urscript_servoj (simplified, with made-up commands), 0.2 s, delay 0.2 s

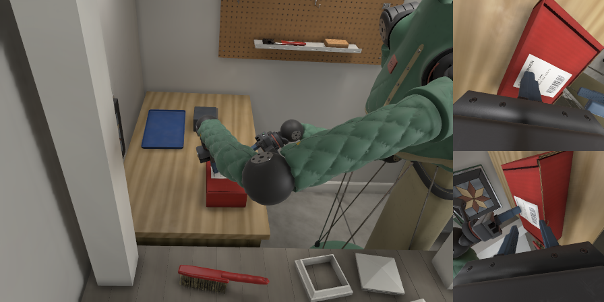R joints -18 -1 -16 128 4 -52 87, 576 -44 901, 79 32 -51, -53 -5 -85, 43. L joints 75 25 -105 94 84 -70 1, 695 -12 869, -16 -6 -99, -93 -34 17, 0. Torso joints 847. Base. Camera 663 1015 1771, 0 -79 -62, -100 -4 6
right: servoj([-0.3167, -0.0208, -0.2760, 2.2284, 0.0733, -0.9039, 1.5173])
right: rq_move(155)
left: servoj([1.3042, 0.4349, -1.8252, 1.6415, 1.4590, -1.2202, 0.0103])
left: rq_move(255)
set_torso([0.847])
set_base([0.000, 0.000, 0.0000])

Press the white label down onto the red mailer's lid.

right: servoj([-0.4142, 0.0817, -0.2122, 2.3550, 0.1641, -0.9130, 1.5242])
right: rq_move(94)
left: servoj([1.3100, 0.4373, -1.8282, 1.6495, 1.4651, -1.2209, 0.0130])
set_base([0.000, 0.000, 0.0005])
